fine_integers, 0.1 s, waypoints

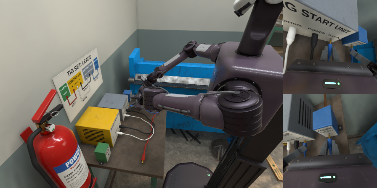R 637 -274 46, 54 38 -75, 23 -92 -31, 13. L 604 -157 44, 68 -18 -71, 23 -87 44, 13. Base. Camera 182 605 756, 34 -75 -57, -91 -41 -1
63678,-27412,4553,-26297,-1746,-8524,1336,60351,-15682,4419,25733,5353,9568,1328,0,0,0

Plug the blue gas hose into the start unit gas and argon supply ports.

64604,-27149,4553,-26265,-1839,-8479,0,61414,-15469,4437,25728,5328,9668,48,-3,21,1
